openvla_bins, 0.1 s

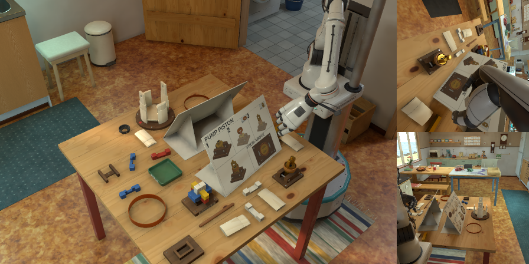R 404 -26 1908, -14 22 96, -73 63 -25, 43, tips 21 22 177, 21 111 178, 9 62 105, -14 57 94, -30 55 85. Base. Camera 1464, 0 -74 -68

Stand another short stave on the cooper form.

141 132 144 137 114 140 80 128 128 128 128 128 128 128 128 128 128 128 128 128 128 128 128 128 128
